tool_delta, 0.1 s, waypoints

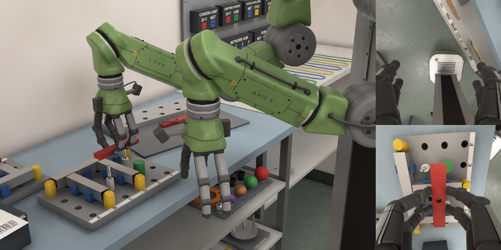R -184 486 1074, 1 100 1, 76 0 -65, 17, tips 19 -15 146, 18 18 146, -18 17 146, -18 -16 146. L 22 452 793, 0 100 0, -26 0 96, 126, tips 18 74 147, 18 -74 147, -18 -74 147, -18 74 147. Base. Camera 606, -1 38 93, 100 2 0

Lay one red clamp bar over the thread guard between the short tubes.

R453523508500499498485t500531482i500457473m500457472r500542472 L500500500500500500500 B500500500
